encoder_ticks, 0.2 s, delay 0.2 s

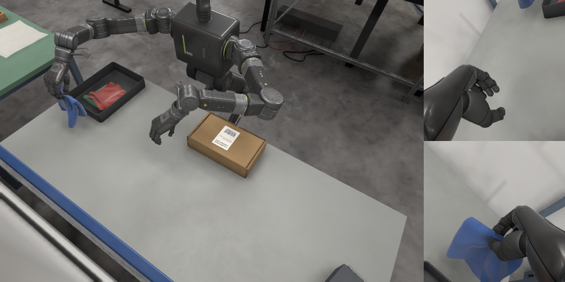R joints 88 52 -60 87 68 -68 19, 633 -288 1032, 18 5 -98, 95 23 19, 0, tips 14 43 122, 18 58 126, 4 58 125, -13 53 121, -28 54 110. L joints 97 49 -78 100 87 -67 12, 539 160 993, -1 0 -100, -76 65 0, 30, tips 15 -24 124, 21 -69 125, 4 -70 126, -12 -70 121, -27 -72 109. Torso joints 231. Base. Camera 1019 671 1883, -51 -31 -80, -55 83 3
3045,2635,1368,3038,2824,1274,2263,0,14,43,122,18,58,126,4,58,125,-13,53,121,-28,54,110,3157,2604,1163,3183,3033,1287,2181,30,15,-24,124,21,-69,125,4,-70,126,-12,-70,121,-27,-72,109,231,0,0,2048

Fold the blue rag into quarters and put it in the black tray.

2975,2690,1334,3104,2655,1364,2458,0,19,68,110,20,40,118,4,50,121,-13,52,121,-28,55,110,3157,2604,1163,3182,3033,1286,2181,30,15,-24,124,21,-69,126,4,-70,126,-12,-69,121,-28,-72,109,231,0,0,2048
